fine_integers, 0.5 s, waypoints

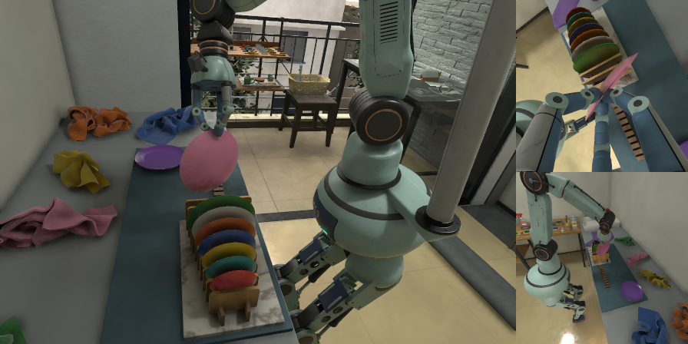R 362 22 260, 3 51 -86, 52 -74 -42, 0, tips 0 -10 145, 4 4 147, -6 4 146. Base. Camera 440 627 548, -24 -81 -53, -97 23 9
36160,2209,26012,-25305,-6948,-2320,0,0,-958,14490,415,396,14671,-625,359,14593,0,0,0

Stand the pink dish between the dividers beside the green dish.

35232,8679,26863,-26339,156,19,1109,0,392,13736,-1725,-960,12959,1410,-819,13061,11,0,0
